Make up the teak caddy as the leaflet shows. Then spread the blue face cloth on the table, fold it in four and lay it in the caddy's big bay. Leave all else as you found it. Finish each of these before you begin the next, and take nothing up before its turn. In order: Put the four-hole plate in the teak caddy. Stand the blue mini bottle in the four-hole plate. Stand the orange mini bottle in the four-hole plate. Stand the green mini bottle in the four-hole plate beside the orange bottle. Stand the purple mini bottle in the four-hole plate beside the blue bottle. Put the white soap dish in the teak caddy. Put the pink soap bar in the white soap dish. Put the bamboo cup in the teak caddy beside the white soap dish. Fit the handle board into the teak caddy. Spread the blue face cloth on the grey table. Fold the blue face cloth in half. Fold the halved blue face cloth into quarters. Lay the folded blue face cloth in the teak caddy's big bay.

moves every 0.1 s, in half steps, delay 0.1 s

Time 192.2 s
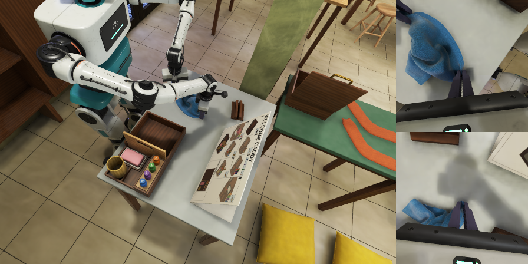C559 R526732414501600504481504402010e465644372 L488733451503600501402504480004e497633518

R499506496499500501495
hold
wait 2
R499508496500502500490
hold
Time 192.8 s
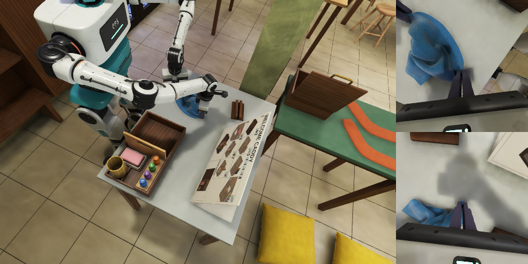C559 R526732414501600504481504402006e465644372 L488733451503600501402503480004e497633518

hold
hold
hold
R499488496496502501500 L499484501498500504500
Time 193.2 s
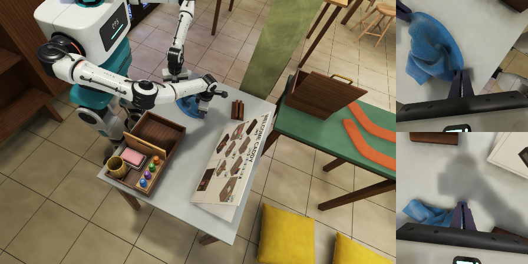C559 R526732414501600504480504402005e465644371 L488733451503600501402504480004e497633518

R497464494491508503500 L497460503498502507500
R497436497493516501500 L496434507500506506500
R494412497497522500500 L494412508500508503500
R487400495500530500500 L495402513501510501500e489438527
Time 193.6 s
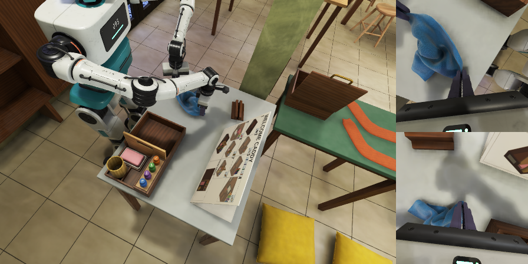C559 R525719413501600499470500405004e465636370 L488719453500600499401500483004e496626523

R480398496501536501500 L495400518501512501500
R473400498501542501500 L495402524501514501500
R465404500500548503500 L493404528500516500500
R455408501500554503500e482438475 L495408532500520500500
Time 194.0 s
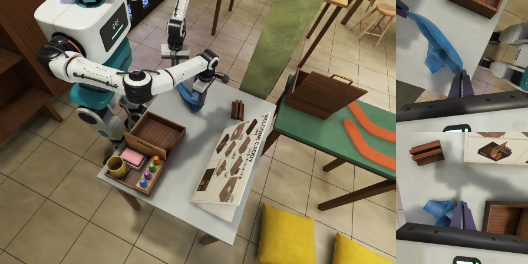C559 R520699413501600500446500416004e464627364 L487699457500600499400500492004e493616529

R446414501500558500500 L496414537501522501500
R438420503500562500500 L496420539501522501500
R429426506500566503500 L496428539503522500500
R422436510500566503500 L497438541503522500500e473478539
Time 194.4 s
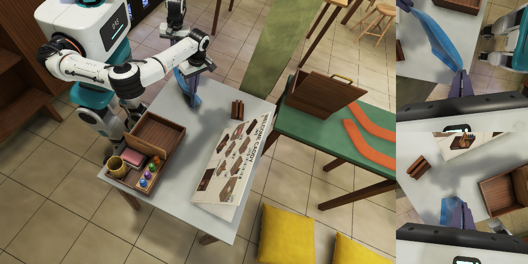C559 R505679414501600500411501453004e457611356 L485679466500600499401500510004e486608542

R415446514501564501500 L500446541501522501500e473484539
R409456519501562501500 L501456540500522500500
R407464524500560503500 L502464537500522500500
R406472528500556503500 L502474534503520500500
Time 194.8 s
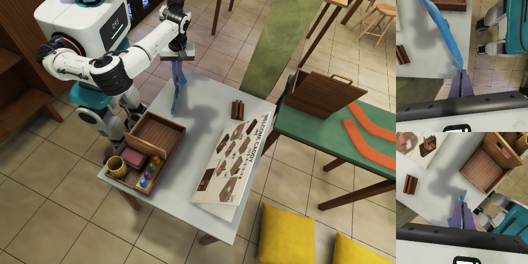C559 R486668417501600500400501498004e450602351 L485668475500600499404500527004e480606550

R407480532501552501500 L505480528503518500500
R415488532501546501500e481462506 L503486521500516500500
R427492530500538503500e484462512 L502492517500512500500
R447496525500528503500 L502496511500508500500
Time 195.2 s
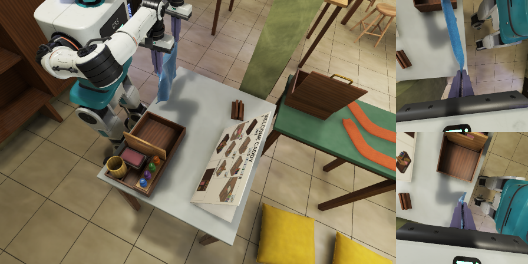C559 R467665424500600500405501532004e446593352 L486665480500600500407500537004e478607554

R464498517501518501500 L501498504500506500500
R483500508501510501500 L501500501501504499500
hold
L500500500500502500500
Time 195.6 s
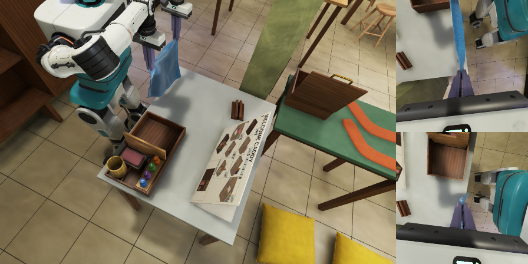C559 R462665426500600500408500540004e445591353 L486664481500600500408500540004e477607555

hold
hold
hold
hold
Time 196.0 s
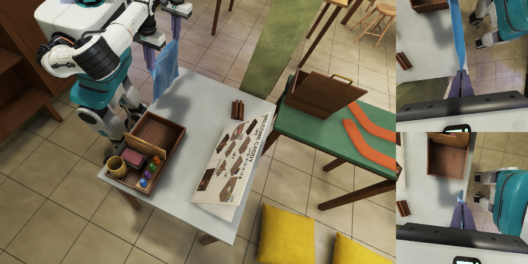C559 R462665426500600500408500540004e445591353 L486664481500600500409500540004e477607555

hold
hold
hold
hold
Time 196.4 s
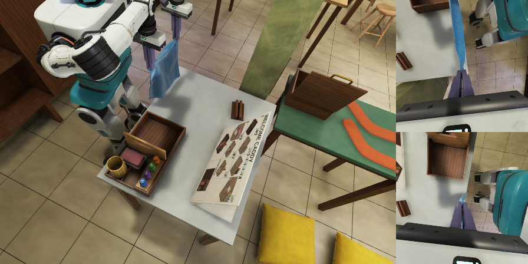C559 R462665426500600500408500540004e445591353 L486664481500600500409500540004e477607555

hold
hold
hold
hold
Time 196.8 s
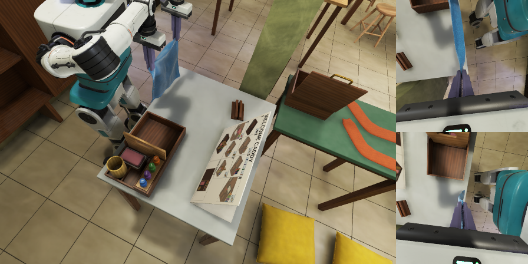C559 R462665426500600500408500540004e445591353 L486664481500600500409500540004e477607555

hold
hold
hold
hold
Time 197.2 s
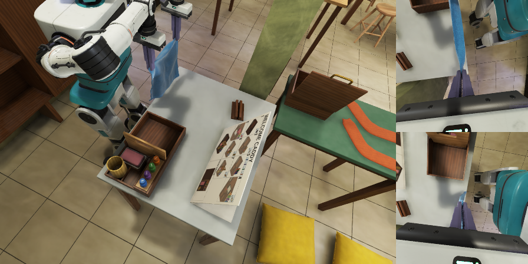C559 R462665426500600500408500540004e445591353 L486664481500600500409500540004e477607555

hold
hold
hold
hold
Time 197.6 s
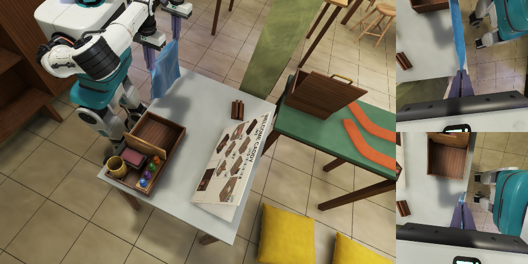C559 R462665426500600500408500540004e445591353 L486664481500600500409500540004e477607555

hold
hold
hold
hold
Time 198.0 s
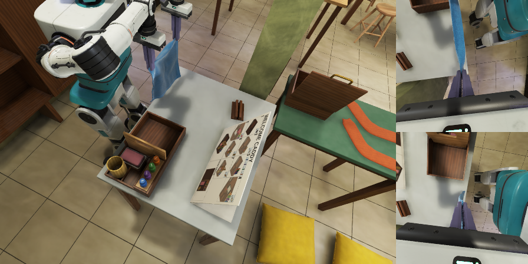C559 R462665426500600500408500540004e445591353 L486664481500600500409500540004e477607555

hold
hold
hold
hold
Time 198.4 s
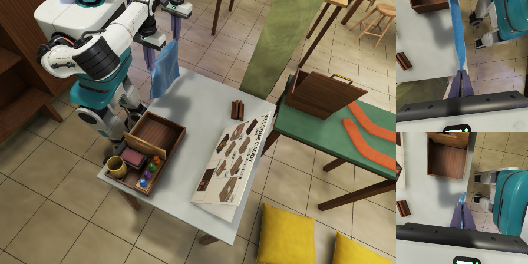C559 R462665426500600500408500540004e445591353 L486664481500600500409500540004e477607555

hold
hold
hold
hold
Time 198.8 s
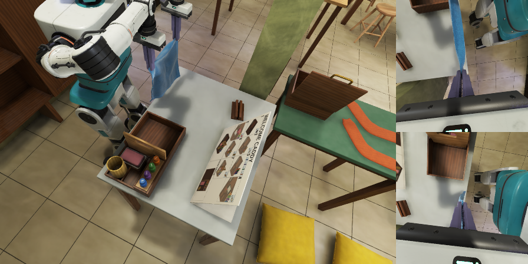C559 R462665426500600500408500540004e445591353 L486664481500600500409500540004e477607555

R512512495 L512514495
R527526488 L527528488
R542540483 L540540482
R549548479 L547548478e521512478
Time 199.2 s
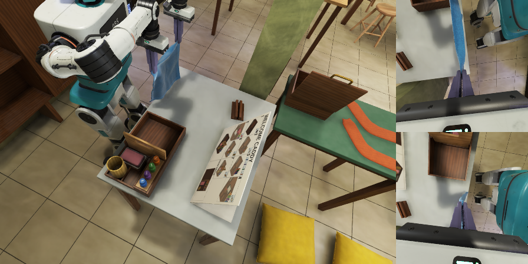C559 R468670424499600500408499540004e447595352 L491670478499600500409499540004e480610552

R550552478 L550552478
R547554478 L549552479
R549554479500502497500 L549554479
R549554479 L549554479
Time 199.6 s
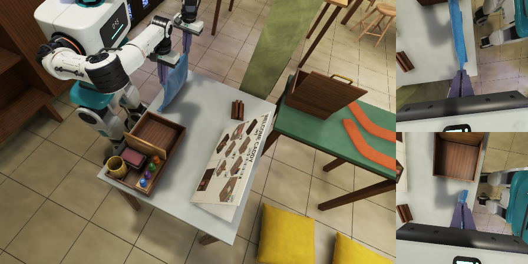C559 R478682419499600500408499540004e450603351 L502682474499600500409499540004e485614547

R547554478 L547554480
R546554479 L546556479
R546556479 L546556479e518518470
R547556480 L546554479
